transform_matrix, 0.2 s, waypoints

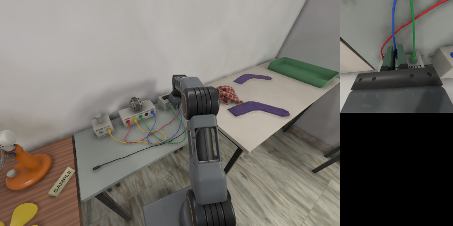R 602 -132 51, 8 1 -100, -19 98 0, 10. Base. Camera 17 137 589, 69 -26 -68, -36 -93 0
matrix: -0.978 -0.193 0.080 0.602 -0.192 0.981 0.014 -0.132 -0.081 -0.001 -0.997 0.051; gripper: 0.010
base: 0.000 0.000 0.000

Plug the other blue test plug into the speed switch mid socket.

matrix: -0.978 -0.193 0.080 0.619 -0.192 0.981 0.014 -0.128 -0.081 -0.001 -0.997 0.047; gripper: 0.000
